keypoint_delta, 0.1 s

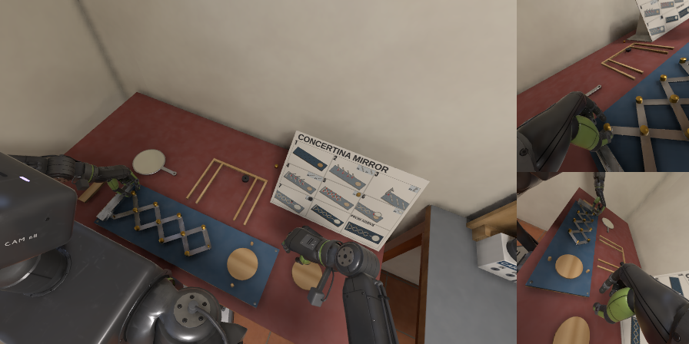R 137 677 170, 0 100 0, -72 0 69, 10, tips 15 29 125, 15 64 125, 7 43 74, -10 40 66, -21 39 59. L -414 795 418, 27 94 -21, -68 3 -74, 10, tips 15 -29 125, 15 -65 126, 6 -43 73, -10 -41 64, -21 -39 58. Base. Camera 838, 5 84 54, 100 -6 0

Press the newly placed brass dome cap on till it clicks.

R500500500503500497497500503t500500500i500500500m500501499r500500500l501499499 L497492497504500503498500497t500500499i500500500m500500500r500500500l500500500 B500500500
